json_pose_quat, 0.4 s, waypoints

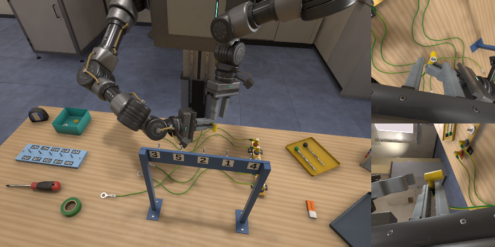R 419 110 184, -50 84 -23, 36 -4 -93, 9. L 418 133 230, 35 -4 -93, 69 -67 29, 32. Camera 987 129 736, -70 -13 -70, -19 98 0
{"right": {"position": [0.419, 0.110, 0.184], "rotation": [0.616, -0.718, -0.315, 0.078], "gripper": 0.009}, "left": {"position": [0.418, 0.133, 0.230], "rotation": [0.091, 0.899, 0.398, 0.156], "gripper": 0.032}}

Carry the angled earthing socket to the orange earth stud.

{"right": {"gripper": 0.000}, "left": {"position": [0.424, 0.132, 0.212], "rotation": [0.096, 0.910, 0.369, 0.164], "gripper": 0.027}}
